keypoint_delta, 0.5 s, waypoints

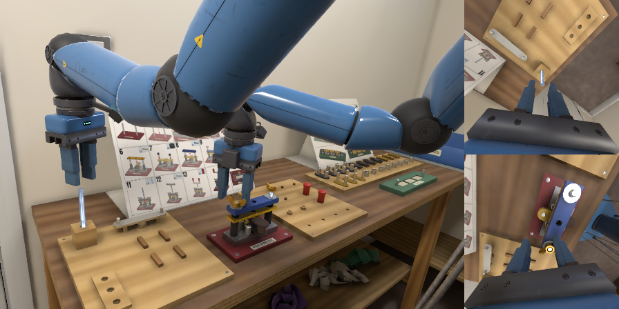R 26 288 627, -1 100 0, 92 1 -40, 45. L -278 239 563, 0 100 0, -38 0 -93, 28. Base. Camera 1204, 2 30 96, 100 -7 0

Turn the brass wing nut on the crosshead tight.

R507501481494499500504499500 L500500499 B500500500
